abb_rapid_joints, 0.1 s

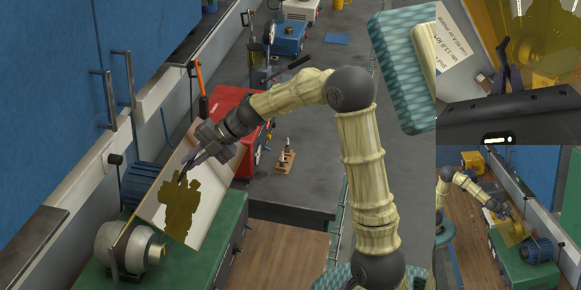R joints 43 17 11 112 64 37 1, 555 -180 1382, 70 24 -67, -69 0 -72, 11. Torso joints 925. Camera 115 939 2256, 25 -79 -56, -96 -30 -2
MoveAbsJ [43.3,16.7,10.7,112.2,64.2,37.4,1.3], vmax, fine, tool0;
g_MoveTo 11.4;
Set_torso [925.2];

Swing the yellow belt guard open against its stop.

MoveAbsJ [38.6,19.3,8.8,102.3,55.4,39.3,13.6], vmax, fine, tool0;
g_MoveTo 0.0;
